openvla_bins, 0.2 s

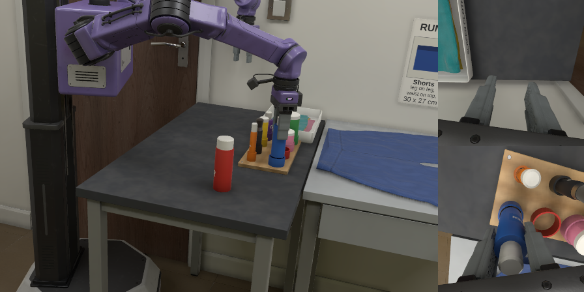R 168 -37 1332, -6 94 34, -14 -35 93, 37. L 87 -321 1785, -6 94 34, -89 -21 40, 40. Base. Camera 517, 7 -94 -34

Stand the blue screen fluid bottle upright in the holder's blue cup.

128 131 129 128 128 128 93 128 128 128 128 128 128 109 128 128 128
